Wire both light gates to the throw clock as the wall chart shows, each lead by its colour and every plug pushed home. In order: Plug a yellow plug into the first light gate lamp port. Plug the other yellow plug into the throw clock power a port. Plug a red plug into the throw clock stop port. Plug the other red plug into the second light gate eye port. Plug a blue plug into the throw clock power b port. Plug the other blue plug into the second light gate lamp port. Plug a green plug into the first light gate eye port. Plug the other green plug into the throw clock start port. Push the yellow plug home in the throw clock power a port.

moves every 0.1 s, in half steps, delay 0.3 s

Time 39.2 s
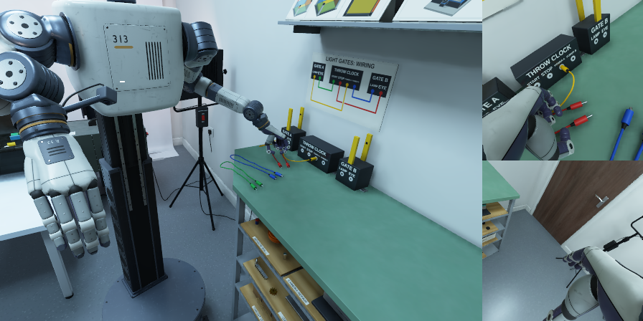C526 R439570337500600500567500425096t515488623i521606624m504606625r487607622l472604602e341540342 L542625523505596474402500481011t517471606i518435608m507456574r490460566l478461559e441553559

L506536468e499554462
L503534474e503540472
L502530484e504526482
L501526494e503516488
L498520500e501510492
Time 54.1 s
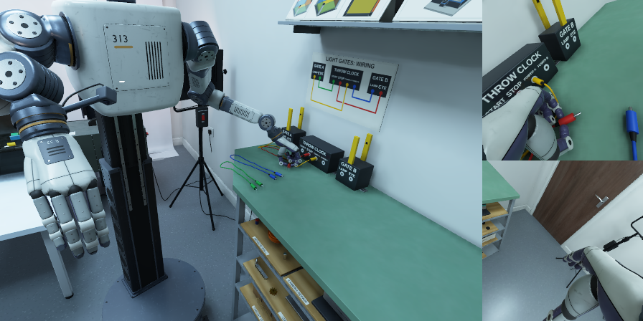C526 R439570337500600500567500425096t515488623i521606624m504606625r487607622l472604602e341540342 L555636516502596474401506514003t518467606i518442608m506457574r490460566l479461560e455566554

Lt501489495i502511494
Lm500500497r500500497l501500497
Lm500500497r500500497
L498500496m500500497l501499498
L497496488t501490496m500500497r500500497l500499498
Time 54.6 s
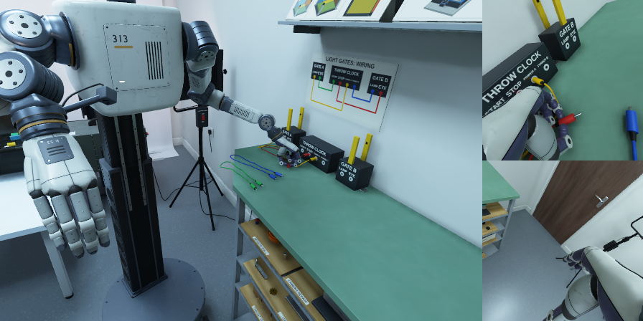C526 R439570337500600500567500425096t515488623i521606624m504606625r487607622l472604602e341540342 L555636516502596474401506514000t518465605i519443607m506456571r490460563l479461557e455566554

L496486479i502511495m500500497l500500498
L495474473m500500497r500499497l500500498
L497464475
L498462482t501489495i501511494m500500497r500499498l500499498
L499470492
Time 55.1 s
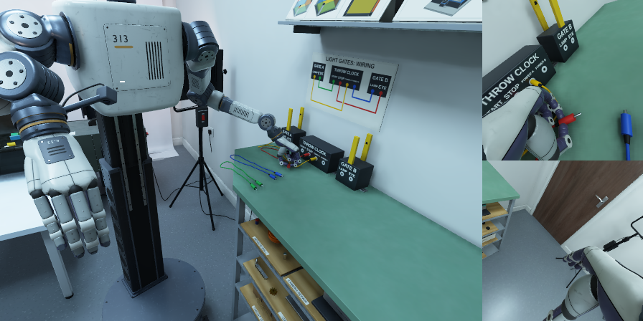C526 R439570337500600500567500425096t515488623i521606624m504606625r487607622l472604602e341540342 L555634513502596474401506514000t518465606i520443608m506456566r490460559l479460553e454567553

L500484498
L500494500m500499499r500499499l500499499
Lt502491496i499510495
Lt501494498i498507497
L502500498t501495498i498506497r499499499
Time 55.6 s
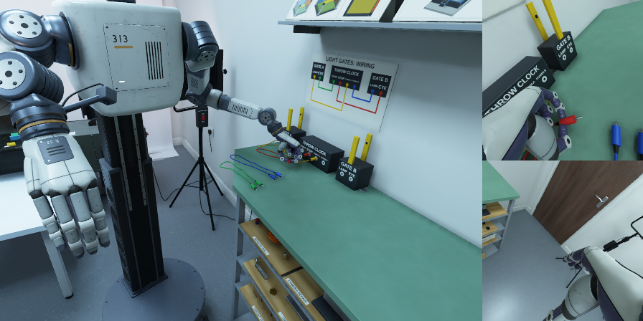C526 R439570337500600500567500425096t515488623i521606624m504606625r487607622l472604602e341540342 L554628510502596474401506514000t517465606i522444608m506456563r490459557l478459551e453566553

L509502489500492500500
L519504476500484502500
L526504465498478502500
L529504459500478502500
L529506457500476502500
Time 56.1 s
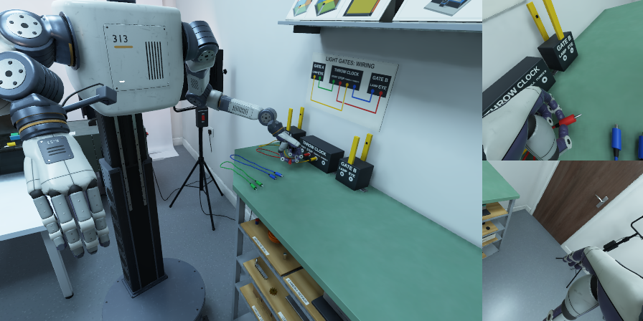C526 R439570337500600500567500425096t515488623i521606624m504606625r487607622l472604602e341540342 L555628509503596474401506511002t517466607i518444609m506455563r490457556l478458551e453567552

L531506459500476504500
L531506459500476504500
L531506459500476504500
L529506459502474502500
L529504459502474502500
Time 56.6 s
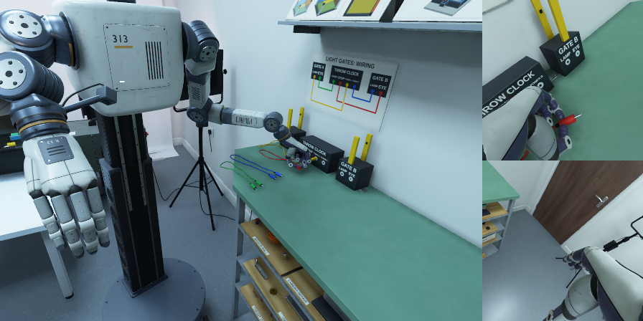C526 R439570337500600500567500425096t515488623i521606624m504606625r487607622l472604602e341540342 L563630500506596473400503492002t517466607i518444609m506455563r490457556l478458551e456581538

L529504457500476502500t500494497i502507496e531528443
L531506459500476502500e537516460
L528506465500478502500t499494497i501507496e534512466
L524504471500482502500e527514459
L512502481
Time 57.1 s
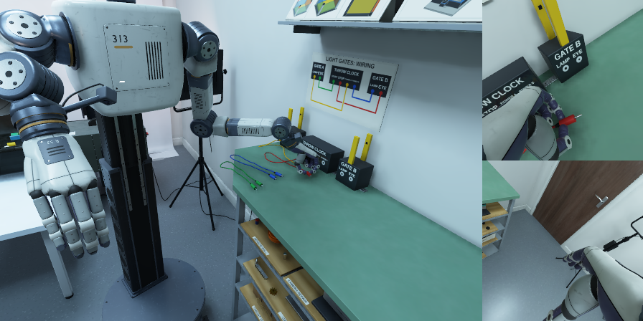C526 R439570337500600500567500425096t515488623i521606624m504606625r487607622l472604602e342540342 L570631490509596475404501471002t517466606i519444609m506455563r490457556l478458551e462591521

hold
hold
hold
hold
L500508500e501498506
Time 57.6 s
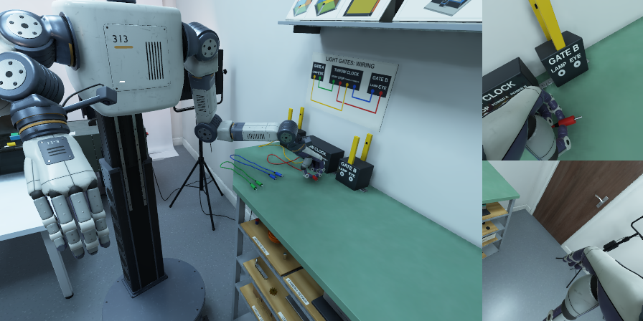C526 R439570337500600500567500425096t515488623i521606624m504606625r487607622l472604602e341540342 L574632485510596476408500461001t515466606i518444608m506455563r490457556l478458551e467593514

L500518500e503496510
L500522500e501496508
L500520500t500496498i501505497e500498502
L500514500500498500500t500498499i500502499
Lt500501500i500499500
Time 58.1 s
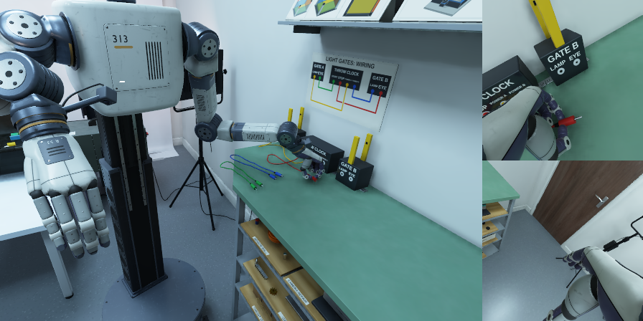C526 R439570337500600500567500425096t515488623i521606624m504606625r487607622l472604602e341540342 L574634485510596476408500462001t515466606i518444608m506455563r490457556l478458551e468593515

Lt500503500i500497500
Lt500505500i500495499
Lt501508500i499492499m500501505r500500503l500502504
Lt502503500i499494499m500502507r500501504l500501503
Lm500501509r500502507l501502506
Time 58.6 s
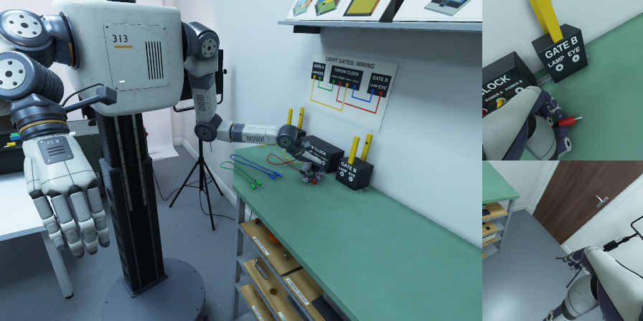C526 R439570337500600500567500425096t515488623i521606624m504606625r487607622l472604602e341539342 L574636485510596476408500461005t515468606i518441609m506455563r490457556l478458551e467593515

Lt501498500m500500506r500501504l501501504
Li500501500m500499504r500499503l500500503
Lr500500502l500500502
Lr500500502
Lm500500501
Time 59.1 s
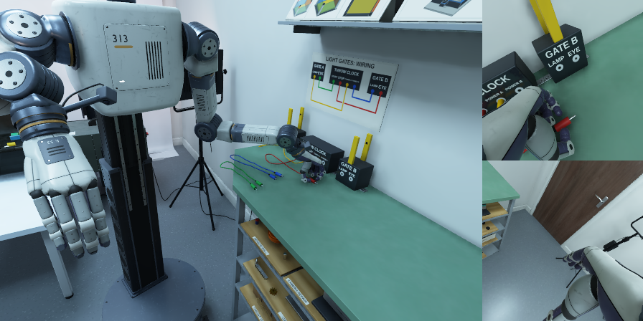C526 R439570337500600500567500425096t515488623i521606624m504606625r487607622l472604602e341539342 L574636485510596476408500461012t517472606i517434608m506457572r490459563l478461557e467593515

Lr500501501l501500501
Lr500501501
hold
Lr500500501
hold
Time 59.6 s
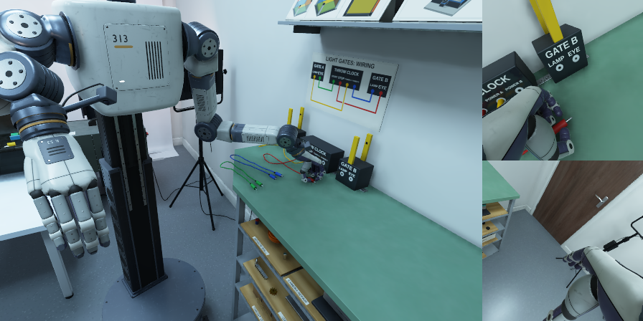C526 R439570337500600500567500425096t515488623i521606624m504606625r487607622l472604602e341539342 L574636485510596476408500461011t517471606i517435608m506457574r490459565l479461559e467593515

hold
hold
hold
hold
hold
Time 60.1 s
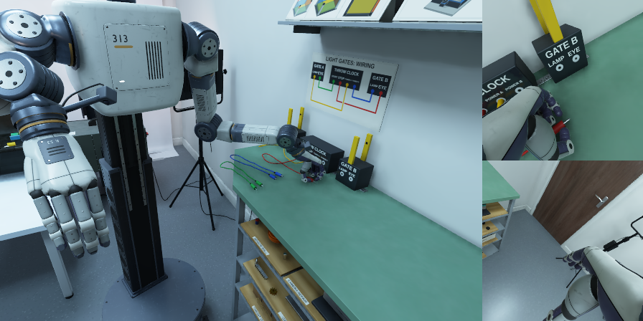C526 R439570337500600500567500425096t515488623i521606624m504606625r487607622l472604602e341539342 L574636485510596476408500461011t517471606i517435608m506457574r490460566l479461559e467593515

hold
L498500502500498500500e501498506
L496502504500494500500e501498510
L496502504500490500500e501498510
L496502504500490500500e499498506
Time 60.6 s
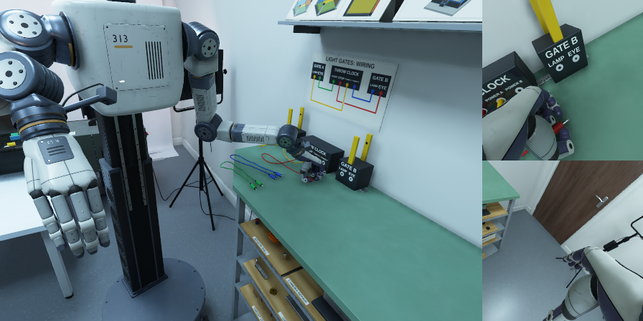C526 R439570337500600500567500425096t515488623i521606624m504606625r487607622l472604602e341539342 L574636485510596476408500461011t517471606i517435608m506457574r490460566l479461559e467593515

L496502504500490500500e498500500
L495502505500490500500e497502494
L496502504500490500500e496502496
L496502504500490500500e500498500
L496504504500490500500e501498506
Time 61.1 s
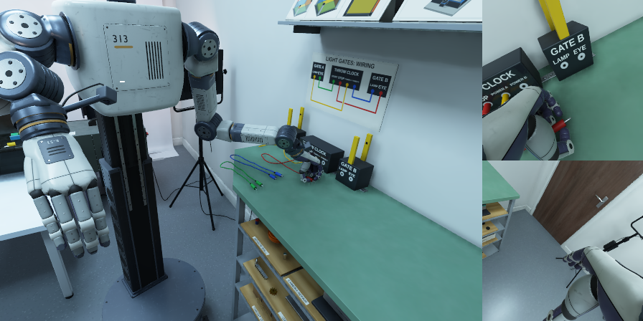C526 R439570337500600500567500425096t515488623i521606624m504606625r487607622l472604602e341540342 L573636486512596477411500454011t517471606i517435608m506457574r490460566l479461559e467592517

L496504504500492500500e503498506
L498504502500494500500e502498504
hold
hold
Lt500496500i501505500
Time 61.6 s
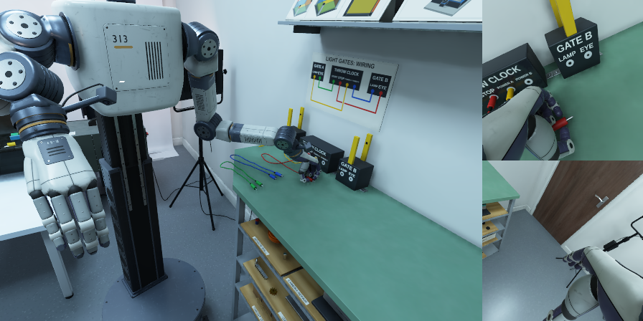C526 R439570337500600500567500425096t515488623i521606624m504606625r487607622l472604602e341540342 L572636487514596478415500447010t518471606i517435608m506457574r490460566l479461559e467592517

hold
hold
Lt499498500i500505500
L500502500
Li500502501
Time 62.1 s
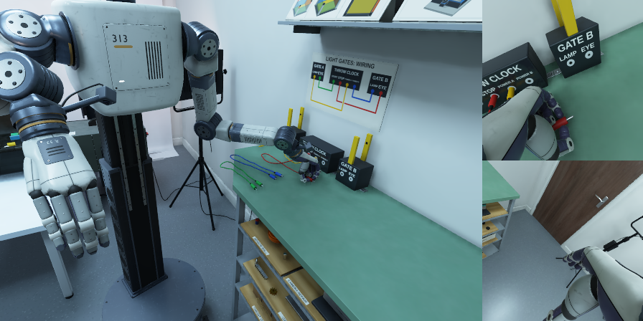C526 R439570337500600500567500425096t515488623i521606624m504606625r487607622l472604602e341539342 L572637487514596478416500446005t518468606i518439607m506457574r490460566l479461559e467592517

Lt500499499i500502498m500500499r500500499
Lt501494497i501506496m500500497r500500497l500500497
Lt502491495i502509494
Lt501494497i501507497m500500497r500500497l501500497
Lt501496499i501505499m500500497r500500497l501499498
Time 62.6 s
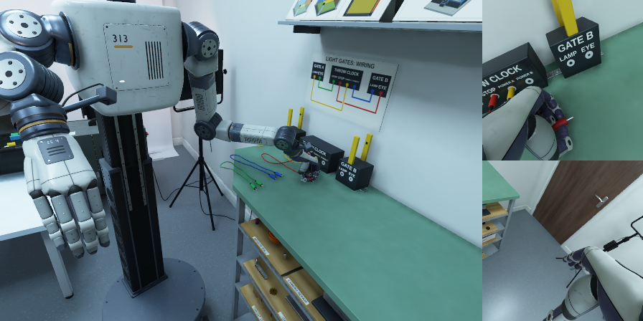C526 R439570337500600500567500425096t515488623i521606624m504606625r487607622l472604602e341539342 L572637487514596478416500446003t517467606i518442607m506457573r490460566l479461559e467592517

L500492500t500497500i501504500m500500497l501499498
L500484500t500496499i501504499m500500497r500500497l500500498
L502476500t500497499m500500497l500500498
L502472500m500500497r500499497l500500498
L500468500m500500497r500499497l500499498
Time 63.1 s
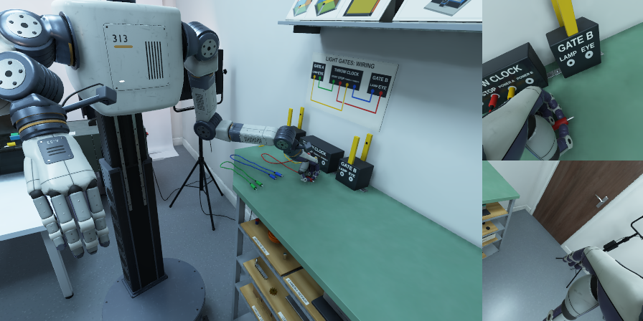C526 R439570337500600500567500425096t515488623i521606624m504606625r487607622l472604602e341539342 L572635487514596478416500446001t518466606i519443608m507456568r490460561l479460555e467592517

L500468500l500499498
L500478500m500499498r500499498
hold
hold
Lr499498499l500499500
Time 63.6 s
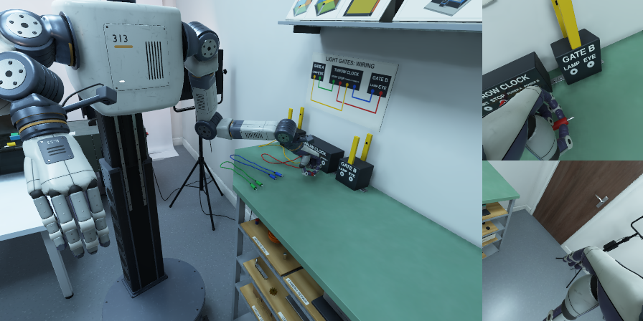C526 R439570337500600500567500425096t515488623i521606624m504606625r487607622l472604602e341539342 L572629487514596478416500446002t518466606i519443608m507456564r490459557l478459551e468592518

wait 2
L502496496500492502500
L507492489498478502500
L514488480496460502500e527518443
L521484474496446502500e545514441
L524480469496436504500t501496498i501505497e560510433
L526480469494432503500t501494497i501506496e570502432
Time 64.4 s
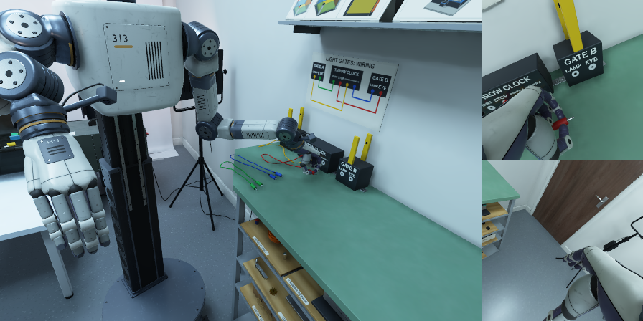C526 R439570337500600500567500425096t515488623i521606624m504606625r487607622l472604602e341539342 L573628486515596478419499441002t518466606i519443608m507455563r489457556l478458551e469593515

L526484467494430503500t501493497i501507496e568498417
L528488469494430503500t501492496i501508495e566494405
L526496465494430503500t501491496i501509495e563488395
L526502465494430503500t501492497i501508496
L528508465494432503500t501492496i502509495
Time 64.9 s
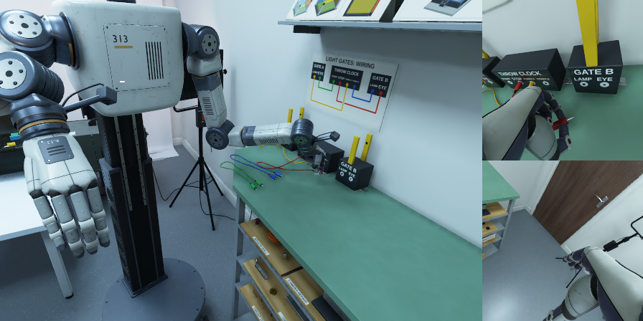C526 R439570337500600500567500425096t515488623i521606624m504606625r487607622l472604602e341539342 L579623479525596484464494407002t518465606i519443607m507455563r489457556l478458551e485594494

L528512467494430503500t501493497i502508496
L528514469494432503500t501494497i501507496
L526514469494434503500t501495498i501506497
L536516484496450502500t501494497i501507496
L551514508498470502500t501495498i501505497
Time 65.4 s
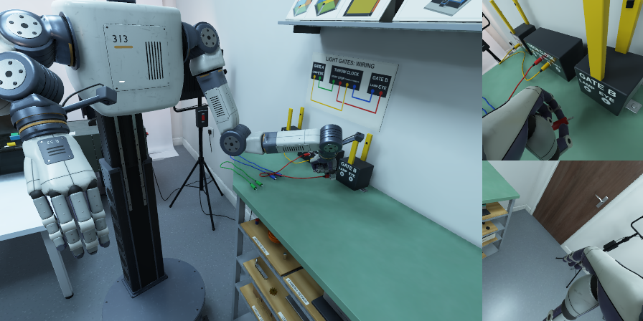C526 R439570337500600500567500425096t515488623i521606624m504606625r487607622l472604602e341540342 L586625471529596494522488403001t518465606i519443608m507455563r489457556l478458551e501587470

L556510523498488500500t501494497i501507496
L549504526498496500500t501492497i501508496
L530502518t501491496i501509495
L515498508t501492497i501508496
L502500500t501495498i501506497m500499499
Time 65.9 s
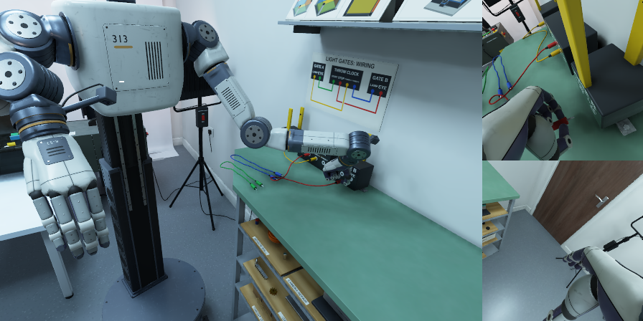C526 R439570337500600500567500425096t515488623i521606624m504606625r487607622l472604602e341540342 L596628470528596500550486415002t518465606i519443608m507455563r489457556l478458551e514577465

Lt501497499i501504498
hold
L502500500
L506500503
L509500505
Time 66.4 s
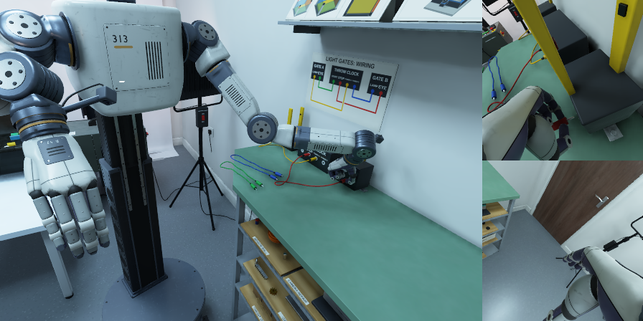C526 R439570337500600500567500425096t515488623i521606624m504606625r487607622l472604602e341540342 L599628472529596500551485415002t518466606i519443608m507454562r489457556l478458551e518574466

L509500505
L509500505
L509500505
L511500507
L511500505
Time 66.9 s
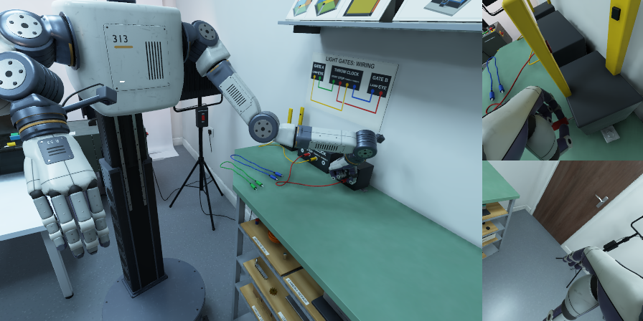C526 R439570337500600500567500425096t515488623i521606624m504606625r487607622l472604602e341540342 L601628473529596500550485415002t518466606i519443608m507454562r489457556l478458551e520573466

L511498505t501496498
L509500505t501495497i501505497
Lt501494497i501507496
Lt502493497i501508496
Lt502492496i502509495
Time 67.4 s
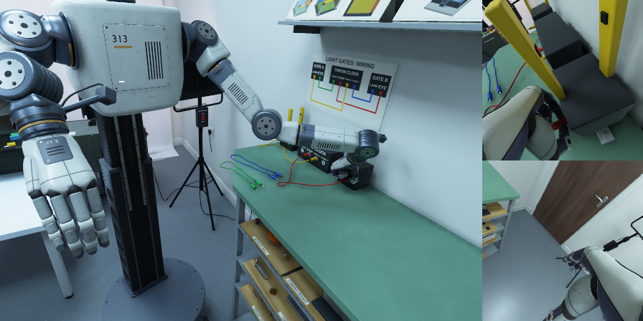C526 R439570337500600500567500425096t515488623i521606624m504606625r487607622l472604602e341540342 L603628474528596500551485415002t518466606i519443608m507454562r489457556l478458551e521571467

Lt502491496i502510495
Lt502489495i502511494m500501501
L507500505t503484491i503516489
L513500506t503483490
L517498508500498500500t504482490i504517489
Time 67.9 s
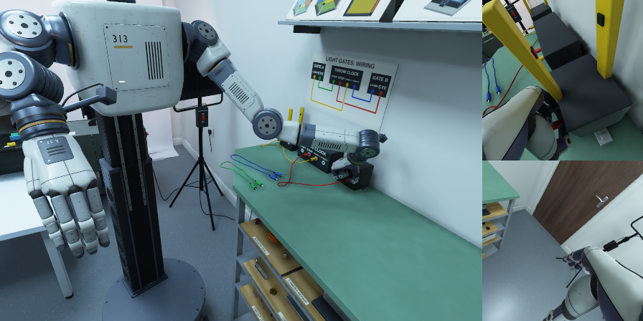C526 R439570337500600500567500425096t515488623i521606624m504606625r487607622l472604602e341540342 L604628474529596500551485415002t518465605i519443608m507454562r489457556l478458551e522570467

L521498511500496500500
L525498513
L527498513500498498500
L521500511
L519498510500498498500t504483490
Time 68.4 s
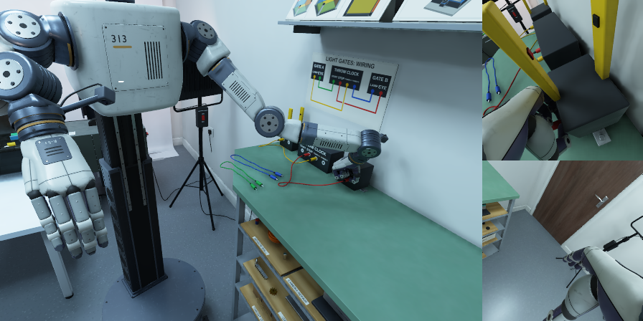C526 R438570337500600500567500425096t515488623i521606624m504606625r487607622l472604602e341540342 L604628475528596500552485416000t517464605i519443607m507455563r489457556l478458551e524568467

hold
hold
hold
L509500505
L502500500t503487493i503514492
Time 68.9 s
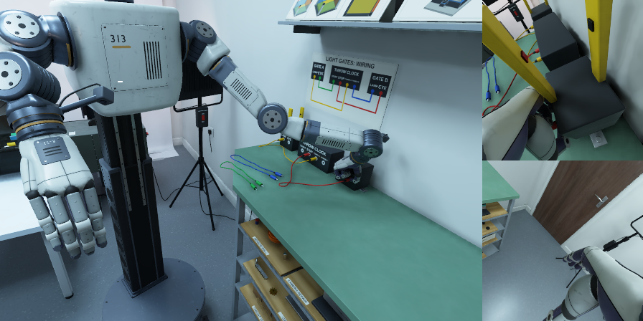C526 R438570337500600500567500425096t515488623i521606624m504606625r487607622l472604602e341540342 L606628475528596501553485417000t515464605i518443608m507455563r489457556l478458551e526566467

L502502500t501495498i501505498
Lt500501500i500499500
Lt500503500i500497500
Lt500503500
hold
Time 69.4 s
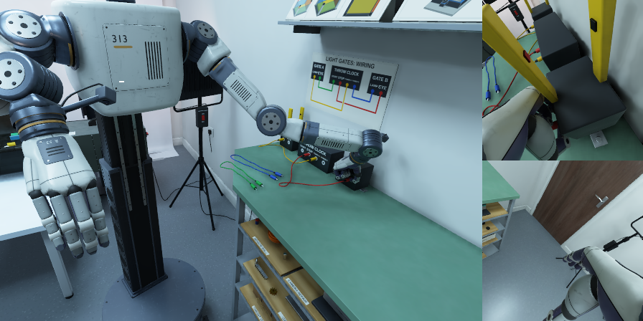C526 R439570337500600500567500425096t515488623i521606624m504606625r487607622l472604602e342540342 L605628475529596501553485417000t515464605i518443608m507455563r489457556l478458551e525568467

L500498500
L494480497
L484462496500504500500t500504500i499495500m500501502r500501502l500501501
L459462503502516500500t501503501i499494500m500501506r500502504l501502503
L432474512504532500500t502502501i499496500r501503505l501502506
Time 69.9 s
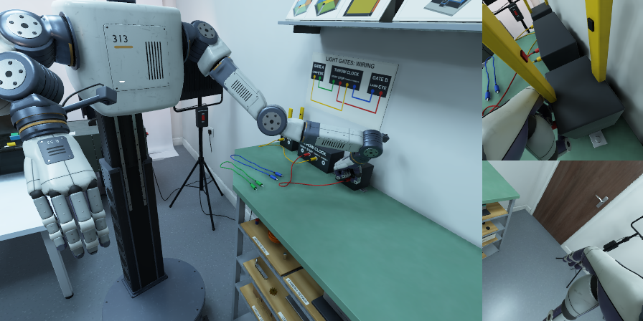C526 R439570337500600500567500425096t515488623i521606624m504606625r487607622l472604602e341540342 L606628475529596501553485417005t515467605i518440608m507455563r489457556l478458551e525567467

L407486521506546499500t502501501m500500506r500501506l500501504
L392490526506556499500m500500505r500500504l500500502
L380494530508562499500m500500504r500499503l500500502
L373496533508566499500m500500503r500500502
L369502535508570499500r500500502
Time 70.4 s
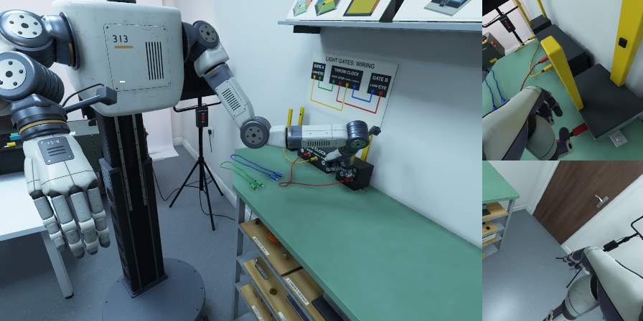C526 R439570337500600500567500425096t515488623i521606624m504606625r487607622l472604602e341540342 L592621477529596497532487406011t517471606i517435608m507457570r490459562l478460556e503586474

L367506535508570499500l501500501
L369512533508570499500r500501501e338502628
L369516533508570499500e339476638
L373518533508568499500l500501501e356444662
L379518532506566499500e387410686
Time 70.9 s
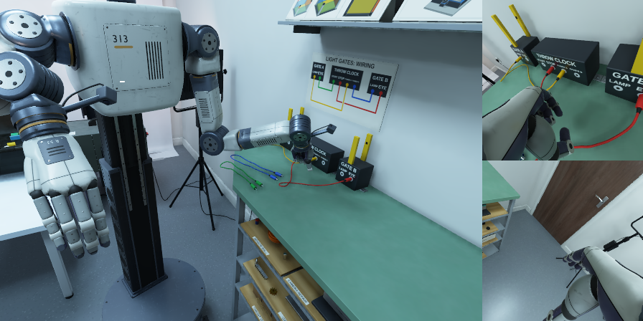C526 R439570337500600500567500425096t515488623i521606624m504606625r487607622l472604602e341540342 L565620484527596488483493402011t517471606i517435608m507457574r490459565l478460558e472597493

L398516526504556498500e432394679
L421516521502542500500e467402641
L454510511502526500500e490434583
L479506504e498468538
hold
